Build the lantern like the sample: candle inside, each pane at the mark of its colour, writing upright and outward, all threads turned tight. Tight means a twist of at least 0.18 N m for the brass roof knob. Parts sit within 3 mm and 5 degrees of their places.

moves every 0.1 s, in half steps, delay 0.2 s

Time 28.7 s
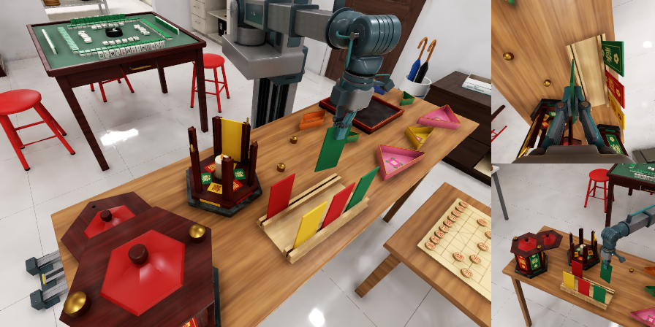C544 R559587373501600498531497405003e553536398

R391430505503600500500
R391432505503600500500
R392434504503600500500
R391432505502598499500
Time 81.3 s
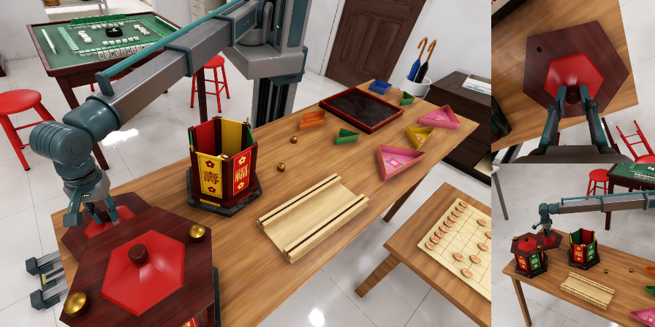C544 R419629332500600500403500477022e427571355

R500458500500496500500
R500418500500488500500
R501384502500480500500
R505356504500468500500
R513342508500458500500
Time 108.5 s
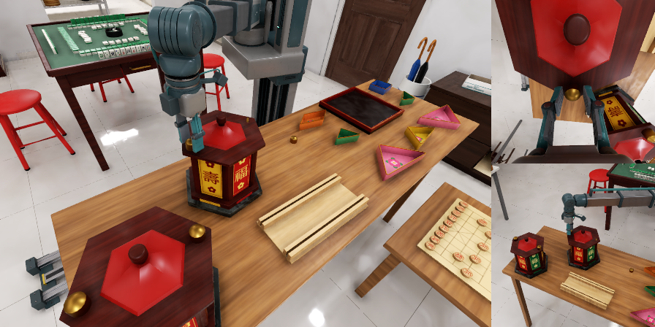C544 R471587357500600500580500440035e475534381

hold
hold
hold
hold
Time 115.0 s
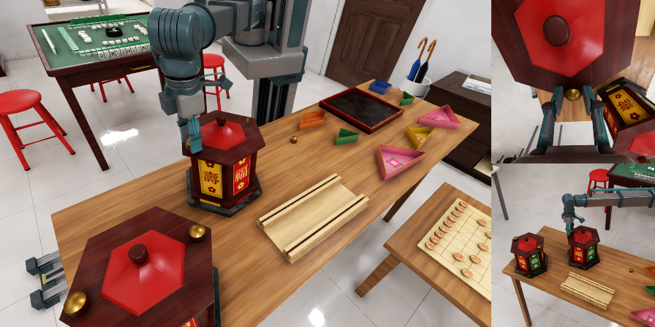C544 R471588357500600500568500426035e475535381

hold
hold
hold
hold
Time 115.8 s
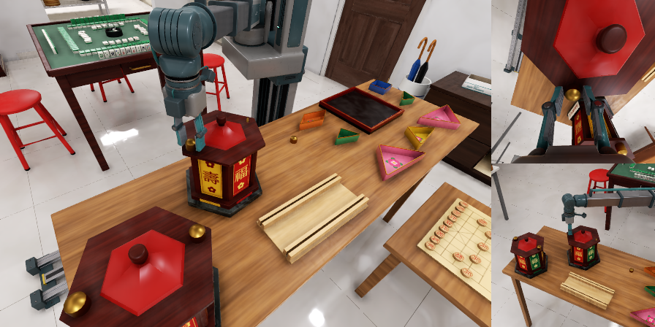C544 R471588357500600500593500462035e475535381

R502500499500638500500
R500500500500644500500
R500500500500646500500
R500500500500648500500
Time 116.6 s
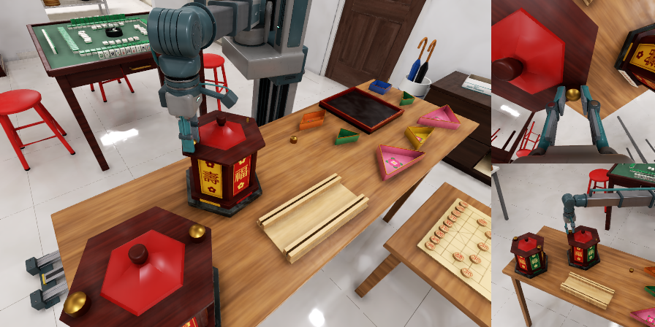C544 R471588357500600500476500403026e474535381

R501500502500648500500
R501500502500648500500
R501500502500648500500
R501500502500648500500
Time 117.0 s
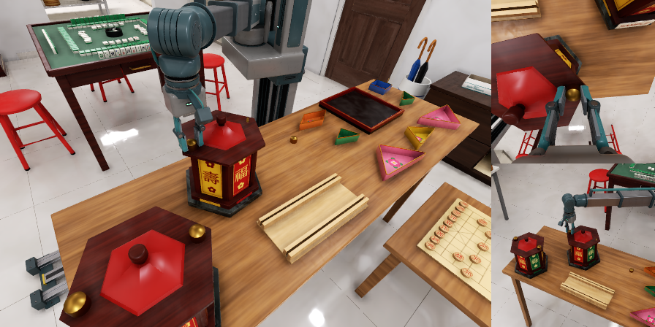C544 R471588357500600500412500452026e474535381

R501500502500648500500
R501500502500648500500
R501500502502648499500
R501500502502648499500
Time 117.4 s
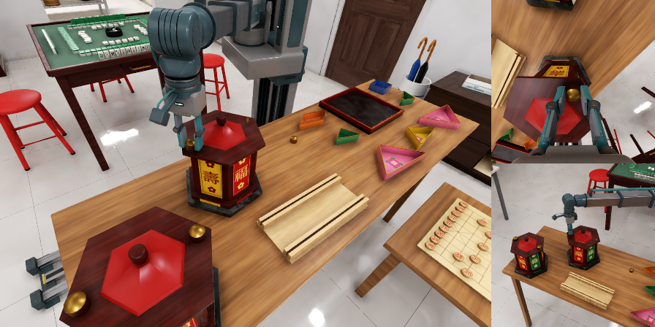C544 R471588357500600500406500534026e475535381

R503500500502648499500
R503500500500648500500
R503500500500648500500
R503500500500646500500
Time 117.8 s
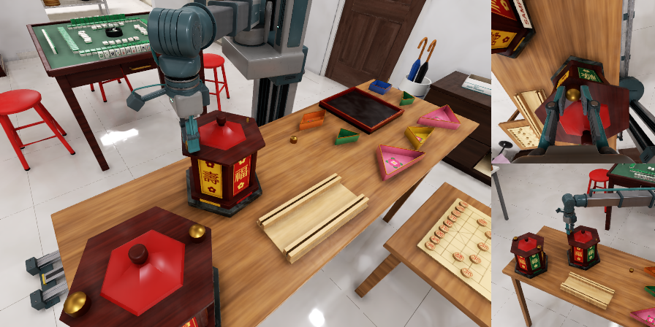C544 R470588357500600500462500593026e474535381

R503500500500646500500
R503500500500648500500
R502500499500648500500
R502502499500644500500
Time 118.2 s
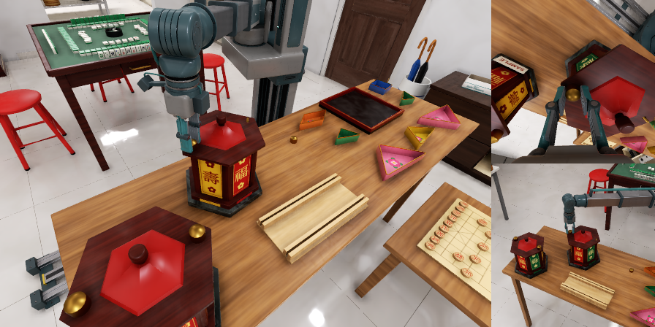C544 R470588357500600500543500590026e475535381

R502500499500626500500
R502500499500596500510
R502500499500540500509
R502500499500480500500
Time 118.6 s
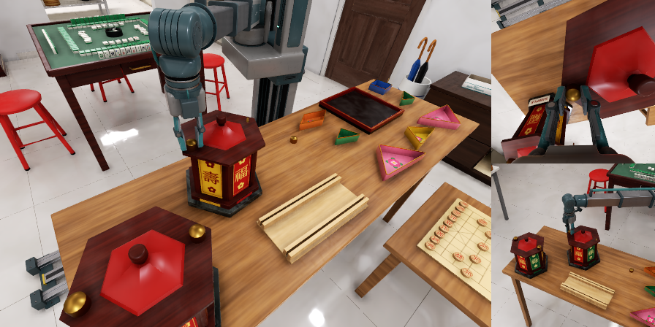C544 R471588357500600500595500531026e475535381

R500500500500420500500
R498500501500380500500
R500500500500356500500
R500500500500348500500
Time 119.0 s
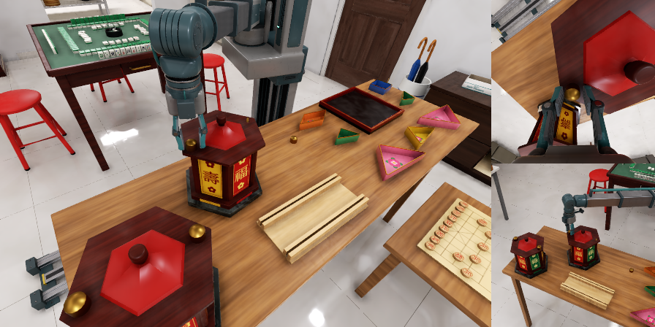C544 R471588357500600500596500528035e475535381

R500500500500344500500
R500500500500344500500
R500500500500344500500
R500500500500344500500
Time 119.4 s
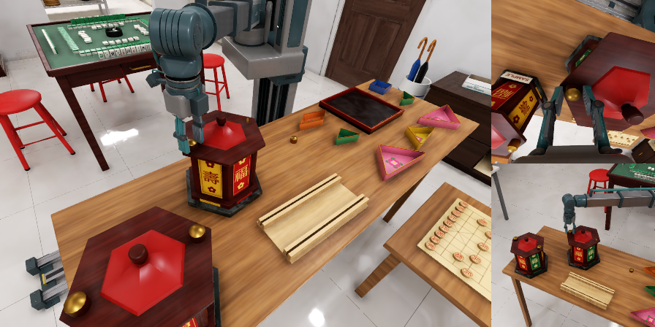C544 R471588357500600500544500590035e475535381

R500500500502344499500
R500500500502344499500
R500500500500344500500
R500502500500344500500
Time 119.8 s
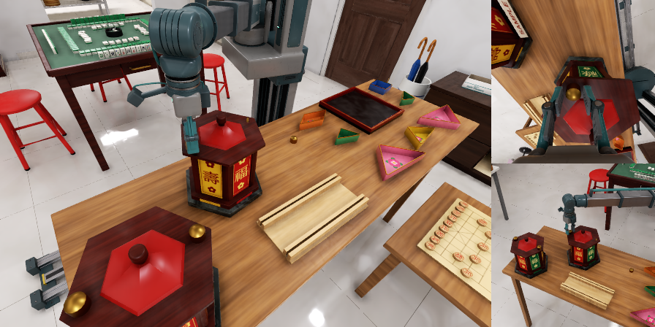C544 R471588357500600500459500591035e475535381

R500500500500342500500
R500500500500342500500
R500500500500344500500
R500500500500344500500
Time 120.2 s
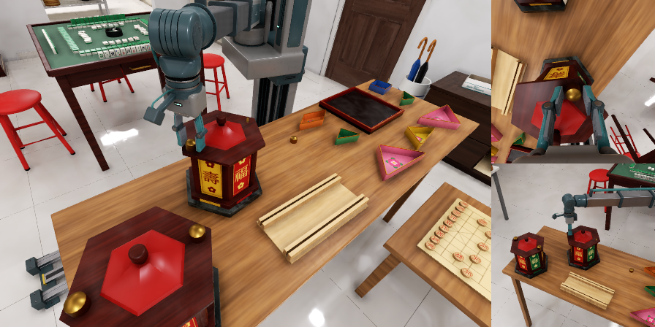C544 R471588357500600500403500526035e475535381

R500500500500344500500
R500500500500344500500
R500500500500344500500
R500500500500344500500
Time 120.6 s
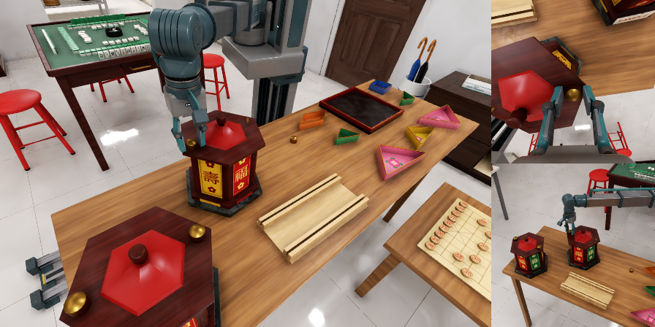C544 R471588357500600500419500441035e475535381

R500500500500344500500
R500500500500348500500
R500500500500368500500
R500500500500396500500
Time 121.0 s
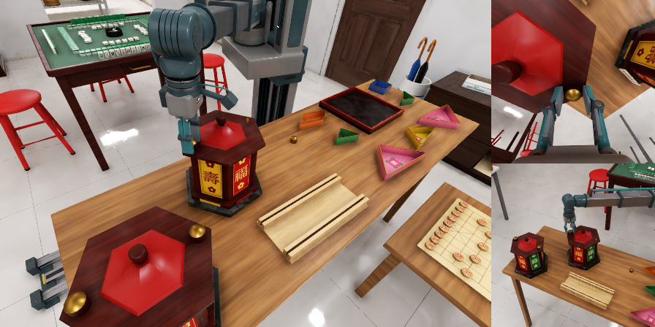C544 R471588357500600500494500400035e475535381

R500500500500434500500
hold
hold
hold
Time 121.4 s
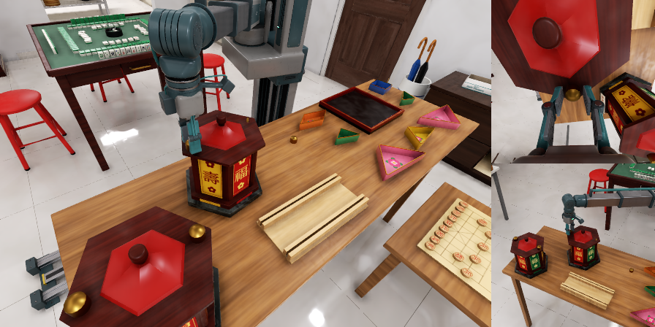C544 R471588357500600500556500417035e475535381

hold
R500500500500516500465
R500500500500536500500
R500500500500564500500
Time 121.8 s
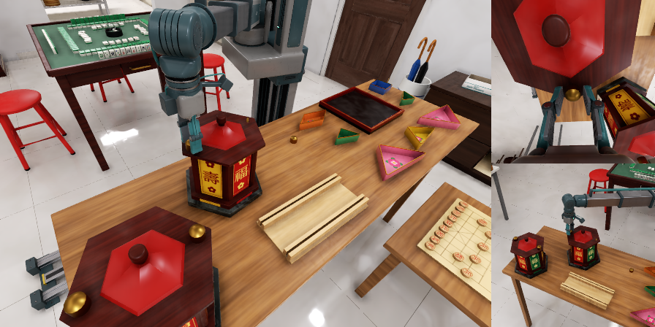C544 R471588357500600500560500420035e475535381

R500500500500584500500
R500500500500596500500
R500500500500602500500
R500500500500602500500
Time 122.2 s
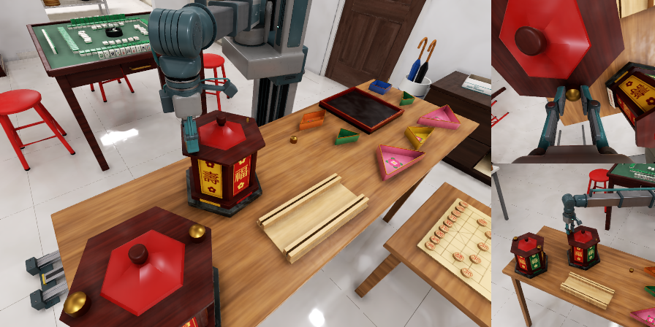C544 R471588357500600500528500404026e475535381

R500500500500604500500
R500500500500604500500
R500500500500604500500
R500500500500604500500
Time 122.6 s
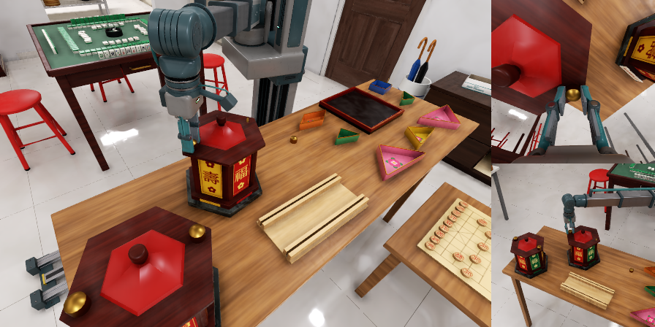C544 R471588357500600500471500404025e475535381

R500500500500604500500
R501500502500604500500
R501500502500604500500
R501500502500604500500
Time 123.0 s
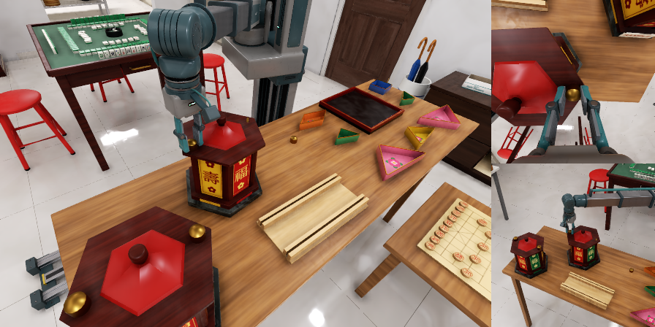C544 R471588356500600500422500437025e474535381

R501500502500604500500
R501500502500604500500
R501500502500604500500
R501500502500604500500
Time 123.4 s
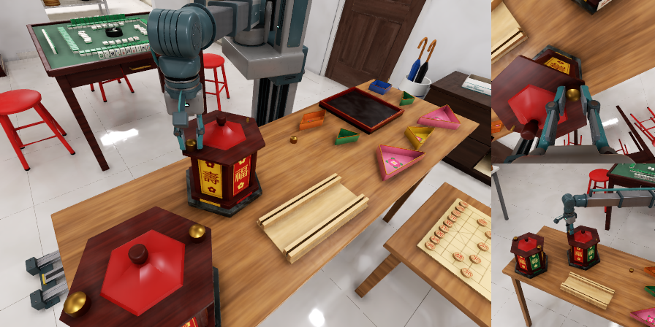C544 R471588356500600500400500491025e474535381

R501500502500604500500
R501500502500604500500
R501500502500604500500
R503500500502604499500
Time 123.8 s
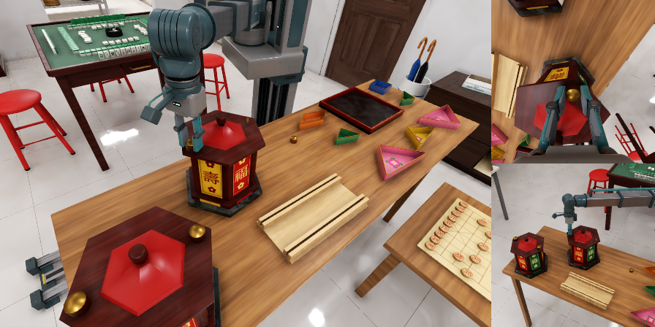C544 R470588356500600500412500548025e474535381

R503500500502600499500
R500500500500470500500
R499500498
hold
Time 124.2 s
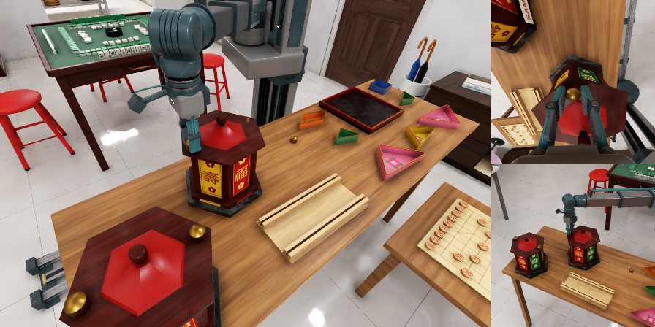C544 R471588357500600500451500587026e475535381

hold
hold
R500500500500514500500
R502500499500534500500
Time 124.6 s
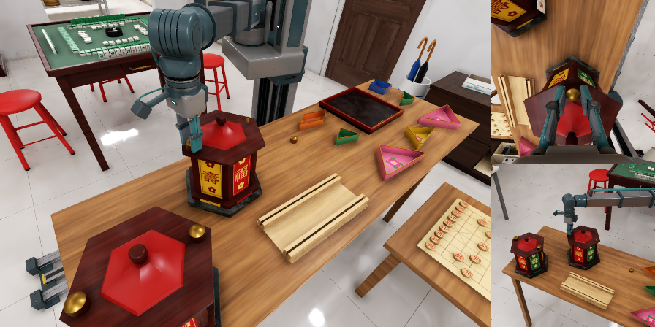C544 R471588357500600500426500567025e475535381

R502500499500562500500
R502500499500580500500
R502500499500590500500
R502500499500594500500
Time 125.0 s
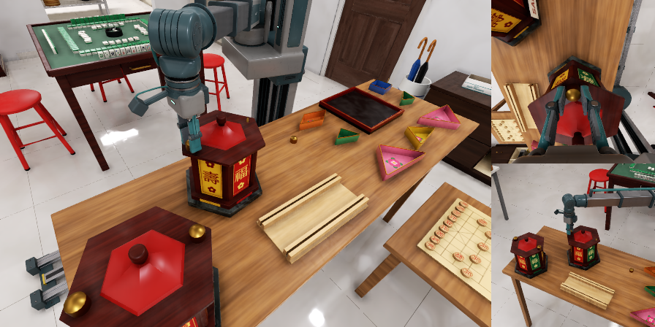C544 R471588357500600500441500581026e475535381

R502500499500594500500
R502500499499592498500
R500500497499584498500
R499500498499568498500
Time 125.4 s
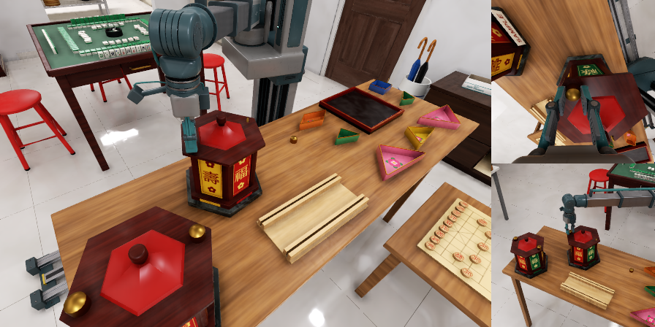C544 R471588357500600500488500599025e475535381

R499500498500546500500
hold
hold
hold
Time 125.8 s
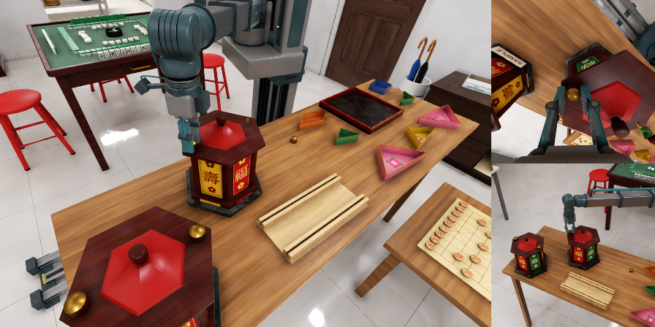C544 R471588357500600500524500597026e474535381

hold
R499500498500500500512
hold
hold
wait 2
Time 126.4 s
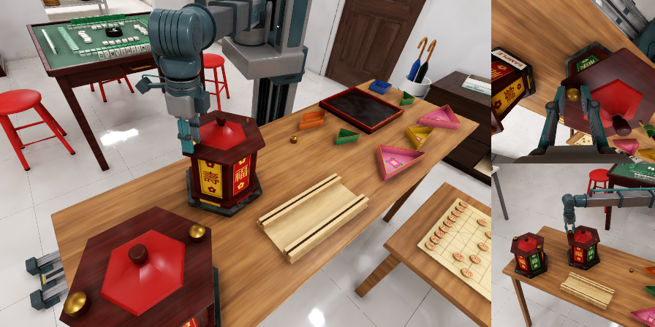C544 R471588356500600500526500597027e475535381

R501500502
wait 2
R500480500500500500514
R501458502500498500500
R508424507500486500500
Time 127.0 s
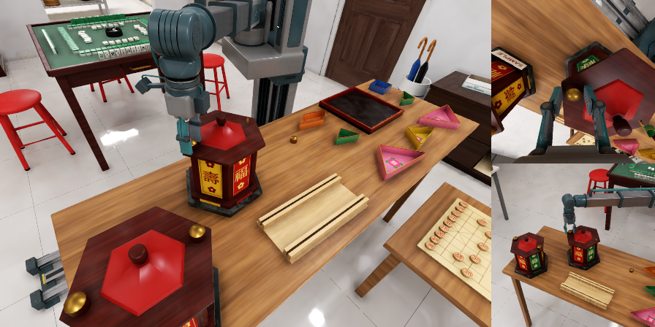C544 R471588356500600500526500597038e475535381

R519404518500470500500
R547408545500448500500
R577430572500430500500
R600472595500420500500
